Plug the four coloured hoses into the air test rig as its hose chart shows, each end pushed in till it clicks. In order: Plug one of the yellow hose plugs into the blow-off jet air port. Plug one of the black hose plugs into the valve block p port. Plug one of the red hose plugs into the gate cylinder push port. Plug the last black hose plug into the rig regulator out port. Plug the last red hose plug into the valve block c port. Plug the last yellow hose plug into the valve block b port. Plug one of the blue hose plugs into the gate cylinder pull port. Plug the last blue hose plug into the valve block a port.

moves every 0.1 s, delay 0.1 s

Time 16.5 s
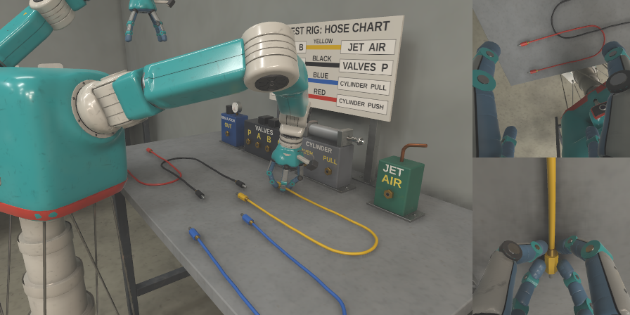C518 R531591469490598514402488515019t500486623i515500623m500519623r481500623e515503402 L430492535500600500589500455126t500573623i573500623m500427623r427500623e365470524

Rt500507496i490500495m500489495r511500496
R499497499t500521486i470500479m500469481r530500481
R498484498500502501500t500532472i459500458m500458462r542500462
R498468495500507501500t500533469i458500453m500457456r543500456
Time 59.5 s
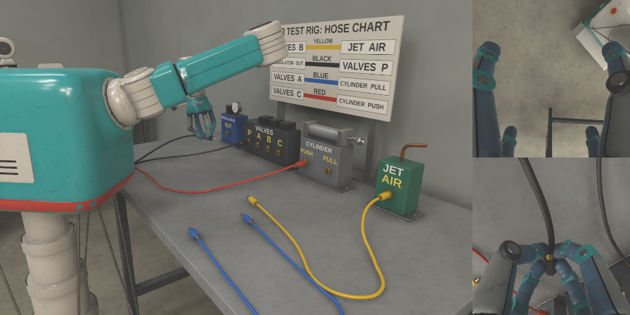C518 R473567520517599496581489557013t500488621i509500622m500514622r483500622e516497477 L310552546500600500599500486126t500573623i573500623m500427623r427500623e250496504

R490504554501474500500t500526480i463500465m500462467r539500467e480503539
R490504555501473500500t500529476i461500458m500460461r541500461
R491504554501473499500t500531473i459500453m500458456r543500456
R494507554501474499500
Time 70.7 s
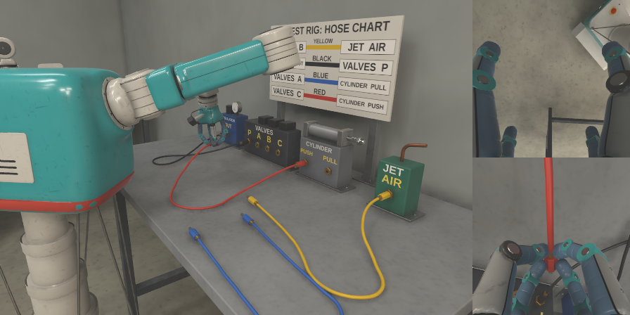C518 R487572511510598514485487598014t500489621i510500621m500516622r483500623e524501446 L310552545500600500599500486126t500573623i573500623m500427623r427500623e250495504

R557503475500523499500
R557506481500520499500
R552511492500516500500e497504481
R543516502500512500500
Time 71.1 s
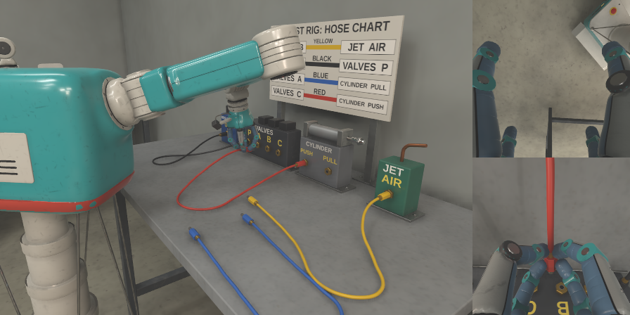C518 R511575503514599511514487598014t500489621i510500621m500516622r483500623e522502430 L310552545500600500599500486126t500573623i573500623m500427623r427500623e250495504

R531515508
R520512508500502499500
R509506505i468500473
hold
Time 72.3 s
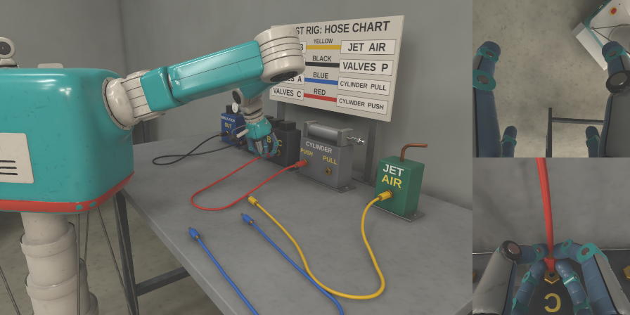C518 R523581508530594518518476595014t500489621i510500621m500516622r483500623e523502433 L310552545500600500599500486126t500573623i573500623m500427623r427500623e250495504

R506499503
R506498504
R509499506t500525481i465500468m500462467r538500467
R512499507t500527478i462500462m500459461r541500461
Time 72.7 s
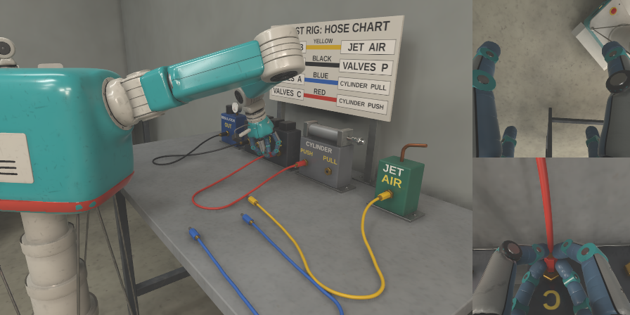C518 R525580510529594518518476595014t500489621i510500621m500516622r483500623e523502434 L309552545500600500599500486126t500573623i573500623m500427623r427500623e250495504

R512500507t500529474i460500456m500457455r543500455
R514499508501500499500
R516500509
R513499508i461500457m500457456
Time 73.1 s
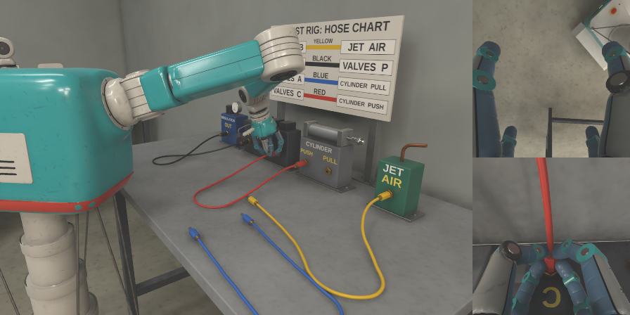C518 R527580511528594518518477596013t500489621i510500621m500516622r483500623e523503435 L309552545500600500599500486126t500573623i573500623m500427623r427500623e250495504

R512500507
R508500505
R504500502
R501500500
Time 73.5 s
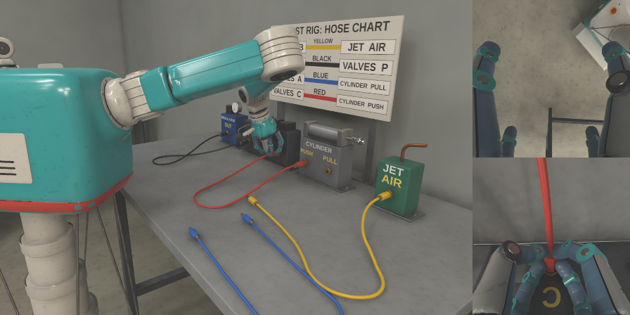C518 R527580511529594518517476595013t500489621i510500621m500516622r483500623e523502435 L309552545500600500599500486126t500573623i573500623m500427623r427500623e250495504

R499500499
R498499498
hold
hold
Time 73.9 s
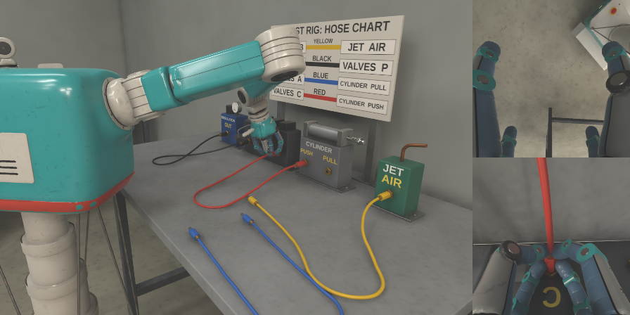C518 R527580511530593519517475595013t500489620i510500621m500516622r483500623e523502434 L310552545500600500599500486126t500573623i573500623m500427623r427500623e250495504

hold
Rt500526478i463500463m500460461r541500461
Rt500512491i480500484m500475482r526500482
Rt500492501i506500500m500500498r501500498
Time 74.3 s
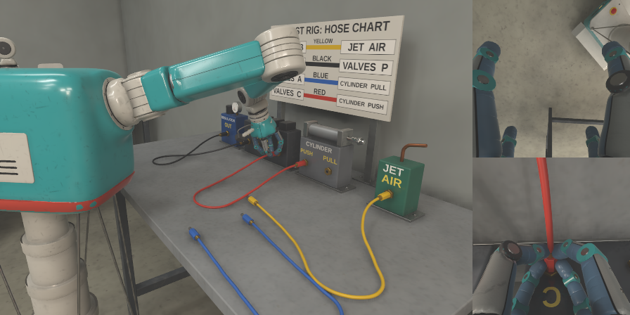C518 R527580511530593519517475595014t500489621i510500621m500516622r483500623e523502434 L310552545500600500599500486126t500573623i573500623m500427623r427500623e250495504

Rt500485502i517500502m500511500r490500500
Rt500483503i519500503m500513501r488500501
Ri517500502m500513502r487500501
Rt500496501i507500501m500505501r495500501
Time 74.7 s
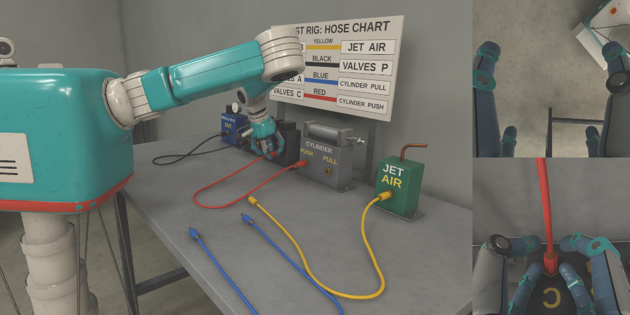C518 R526580510530594519518475595040t500472623i526500623m500526623r474500623e523502434 L310552545500600500599500486126t500573623i573500623m500427623r427500623e250495504

Rt500501500i501500500
Ri498500500m500499500r502500500
hold
hold
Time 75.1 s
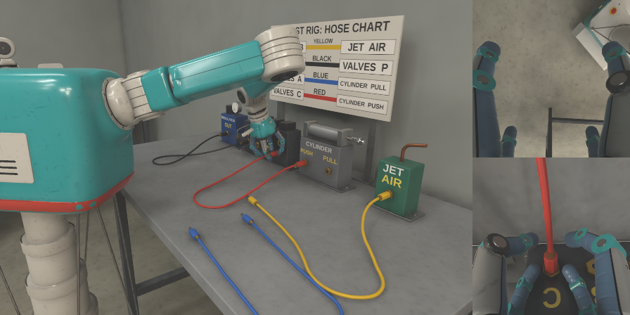C518 R527580510530594519518475595041t500473623i527500623m500527623r473500623e523502434 L310552545500600500599500486126t500573623i573500623m500427623r427500623e250495504

hold
R496492497
R490478493
R482468492
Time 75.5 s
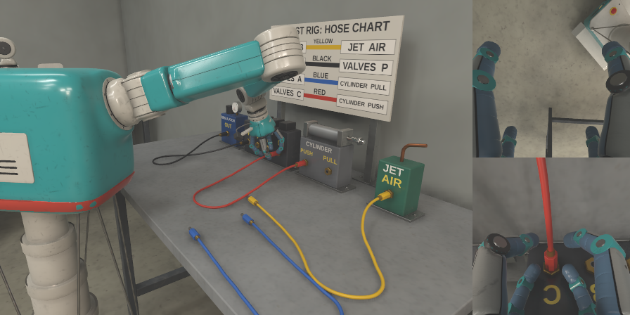C518 R525576509530594519518475595040t500473623i527500623m500527623r473500623e522502431 L310552545500600500599500486126t500573623i573500623m500427623r427500623e250495504

R476465495
R474472500
R476484504500500501500
R483494505
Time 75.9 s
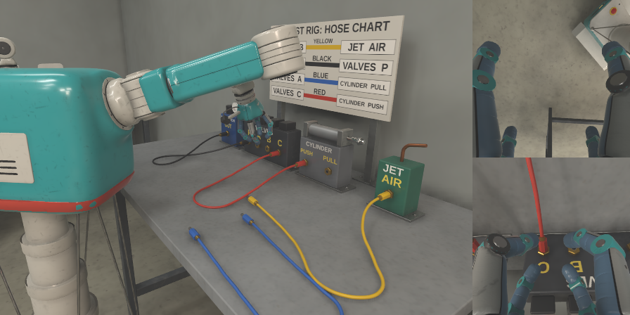C518 R514565509530594519518475595040t500473623i527500623m500527623r473500623e522501431 L310552545500600500599500486126t500573623i573500623m500427623r427500623e250495504

R492498503
hold
hold
hold
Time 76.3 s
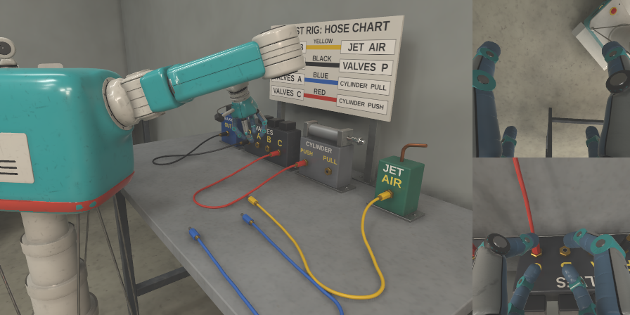C518 R512565509529594519518475595040t500473623i527500623m500527623r473500623e522501432 L310552545500600500599500486126t500573623i573500623m500427623r427500623e250495504

B500500493
B500500482
B499500468
R500499497 L501498499 B498499455
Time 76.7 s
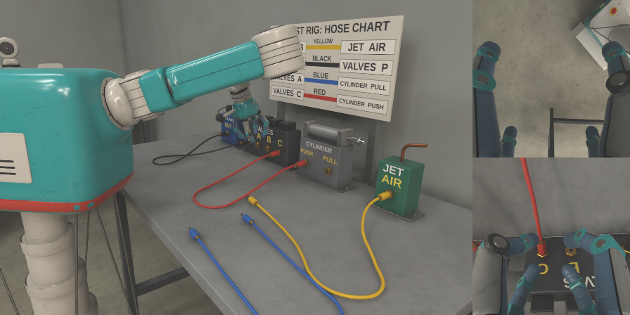C518 R515565503530594517522475594040t500473623i527500623m500527623r473500623e521501426 L314552548500600500598500481126t500573623i573500623m500427623r427500623e252495510

B498498445
R501499499 L501499501 B499497435
B499496428
B499494424
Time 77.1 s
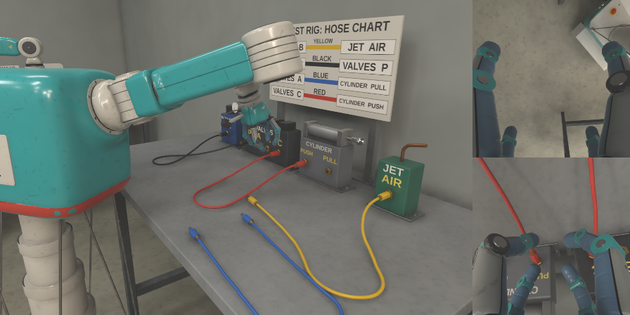C518 R522565478533594512538475589040t500473623i527500623m500527623r473500623e514501400 L332552558500600500594500465126t500573623i573500623m500427623r427500623e265495531

R500499499 L500499499 B498492422
B498490423
B498488427
B497486434
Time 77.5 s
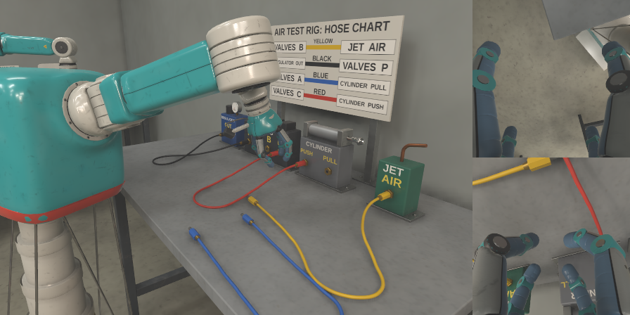C518 R524565445534594505557475578040t500473623i527500623m500527623r473500623e499501372 L357552566500600500583500445126t500573623i573500623m500427623r427500623e285495555

B497484443
B497482453
R500499501 B497480465
B497479477
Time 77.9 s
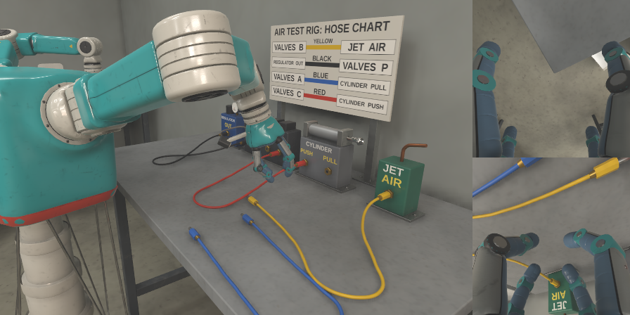C518 R522565425535594500568475569040t500473623i527500623m500527623r473500623e487501356 L374552568500600500574500433126t500573623i573500623m500427623r427500623e301495568

L499499500 B497478490
R500499500 L499499500
R500498500
hold
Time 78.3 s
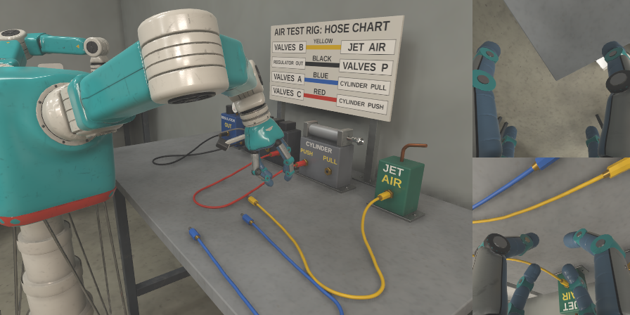C518 R522565423535594499569475568040t500473623i527500623m500527623r473500623e485501354 L377552569500600500573500432126t500573623i573500623m500427623r427500623e304495570

hold
hold
hold
R494506511 B500500500
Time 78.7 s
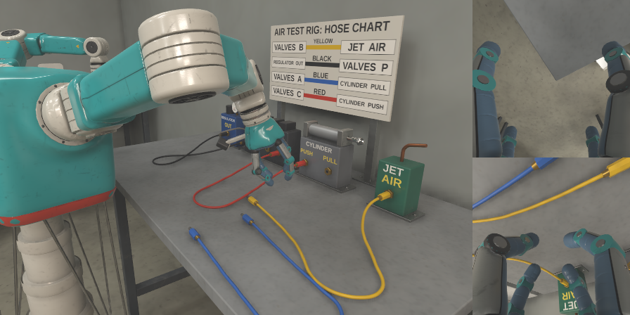C518 R522565423535594499569475568040t500473623i527500623m500527623r473500623e485501354 L377552569500600500573500432126t500573623i573500623m500427623r427500623e304495570

R489513521500497500500
R491513521499485501500
R493506507500473502500 L500498498
R494502500500468502500 L500497496
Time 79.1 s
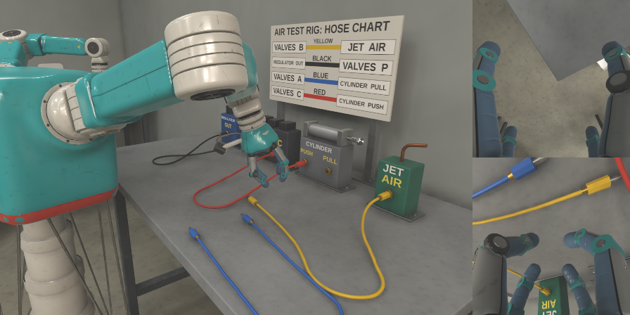C518 R519570431533594506554477581040t500473623i527500623m500527623r473500623e489501358 L377552570500600500573500432126t500573623i573500623m500427623r427500623e304495570

R497503503499466502500
R499503506499466502500
R498502505498466502500 L499499500
R497501504498466502500
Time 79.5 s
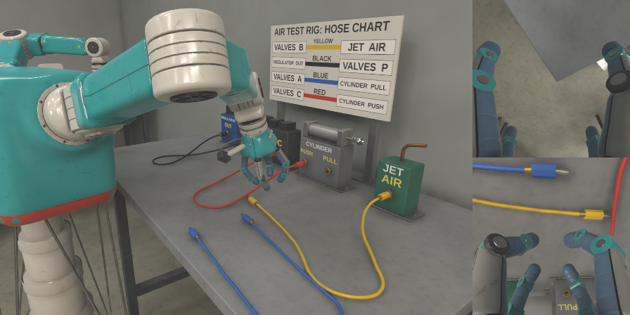C518 R517572432523596518509480597040t500473623i527500623m500527623r473500623e486501355 L377552569500600500573500432126t500573623i573500623m500427623r427500623e304495570

R498501506498465501500 L498498499
R499502507497465501500 L499499500
R499503506497466501500
R498502505497466500500
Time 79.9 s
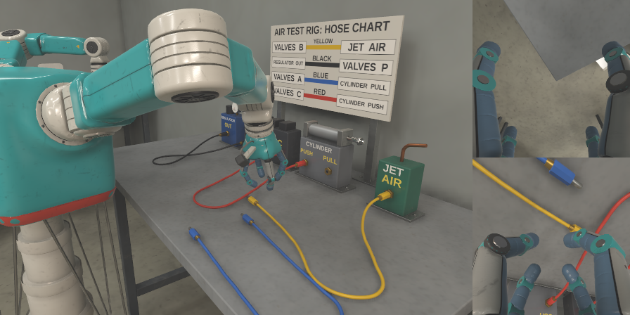C518 R516573435509597523461482590040t500473623i527500623m500527623r473500623e488501357 L377552569500600500573500432126t500573623i573500623m500427623r427500623e304495570

R497502505497466500500
R498503505497466500500
R498503506497466499500
R497503507497466498500
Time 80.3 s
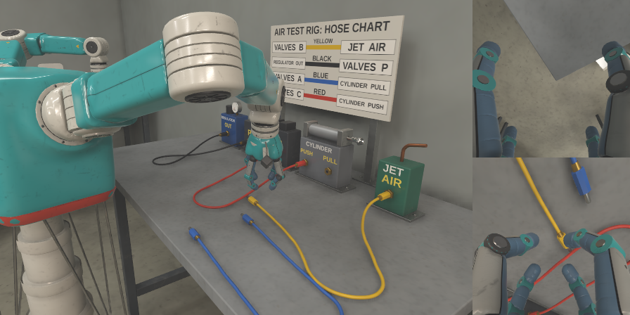C518 R515575438497598520422485561040t500473623i527500623m500527623r473500623e492502361 L377552569500600500573500432126t500573623i573500623m500427623r427500623e304495570

R496504508497468498500
R494506510498478499500
R493507512499489500500
R495504508
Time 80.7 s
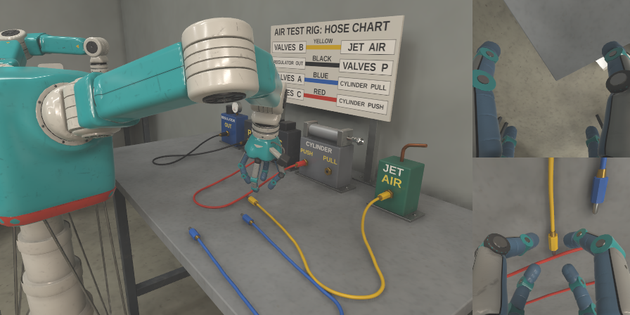C518 R512578442492598516406487532040t500473623i527500623m500527623r473500623e496503367 L377552569500600500573500432126t500573623i573500623m500427623r427500623e304495570

R498501503
hold
hold
R497508503500499500500
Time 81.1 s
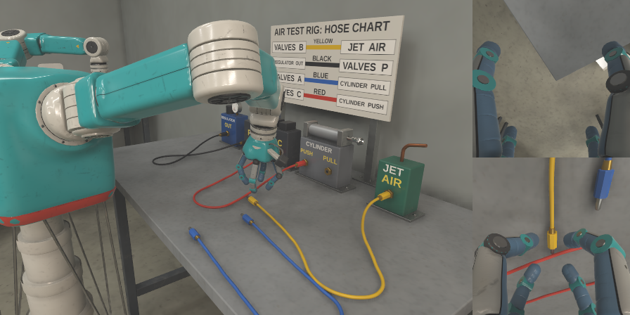C518 R512578443492598516406487531040t500473623i527500623m500527623r473500623e497504367 L377552569500600500573500432126t500573623i573500623m500427623r427500623e304495570

R495517506
R496523505500499500500
R497524503
R498520501
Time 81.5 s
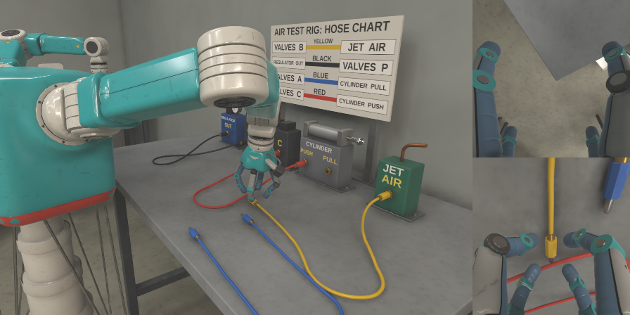C518 R510588445491598515405487530040t500473623i527500623m500527623r473500623e500506371 L377552569500600500573500432126t500573623i573500623m500427623r427500623e304495570

R499514500t500504500i496500500m500496500r504500500
R500507499t500505500m500495500r505500500
R500503499500499500500i496500500r505500500
Rt500505500i496500500m500495500r505500500
